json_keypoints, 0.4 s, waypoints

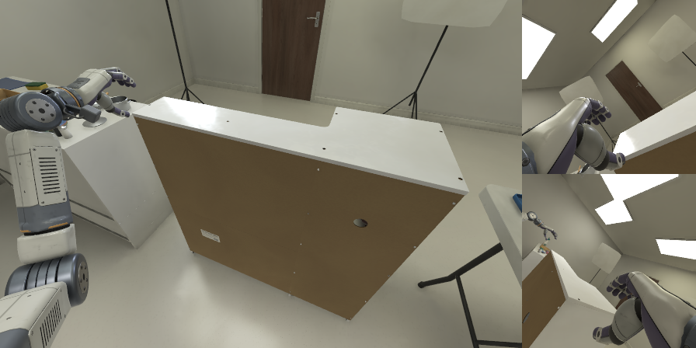R 420 -569 296, 59 49 -64, 49 41 77, 68, tips 15 5 125, 21 88 126, 4 88 125, -13 89 122, -28 90 109. L 709 374 335, 73 -15 -67, -65 15 -74, 67, tips 15 -6 125, 21 -88 125, 4 -88 125, -12 -89 122, -27 -91 109. Base. Head 1 41. Camera 134 1 566, 75 1 -66, 1 -100 0
{"right": {"points": [349.5, -627.6, 372.6, 398.4, -586.7, 261.9, 441.8, -550.6, 329.2], "thumb": [14.6, 5.1, 124.6], "index": [21.2, 87.9, 125.6], "middle": [4.0, 88.0, 125.1], "ring": [-12.6, 88.6, 121.9], "little": [-27.7, 90.4, 108.6]}, "left": {"points": [621.2, 392.1, 415.1, 680.0, 380.0, 302.3, 737.1, 367.2, 367.4], "thumb": [15.2, -5.6, 124.6], "index": [21.2, -88.0, 125.3], "middle": [4.1, -88.3, 125.0], "ring": [-12.5, -88.6, 121.7], "little": [-27.3, -90.7, 108.7]}, "base": [0.0, 0.0, 0.000], "head": [0.010, 0.720]}

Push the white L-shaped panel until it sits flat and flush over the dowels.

{"done": true}
